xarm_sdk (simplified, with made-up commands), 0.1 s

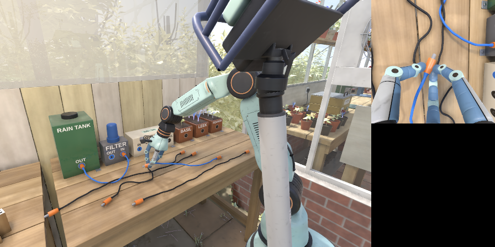R 496 113 70, 29 28 -92, 73 -68 2, 7, tips 0 -24 145, 7 2 148, -3 2 146. Base. Camera -129 603 527, 61 -72 -32, -76 -65 1
arm.set_servo_cartesian([496.0, 112.9, 69.8, 178.9, -23.8, 47.5])
arm.set_gripper_position(41)
arm.move_thumb(0.0, -24.2, 145.1)
arm.move_index(6.6, 1.9, 147.5)
arm.move_middle(-2.6, 1.8, 146.0)
base.move(0.0, 0.0, 0.0)

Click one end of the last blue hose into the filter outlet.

arm.set_servo_cartesian([517.5, 129.3, 71.7, 177.0, -23.1, 36.8])
arm.set_gripper_position(267)
arm.move_thumb(0.0, 7.2, 126.6)
arm.move_index(-34.9, -20.1, 102.1)
arm.move_middle(34.4, -20.3, 103.5)
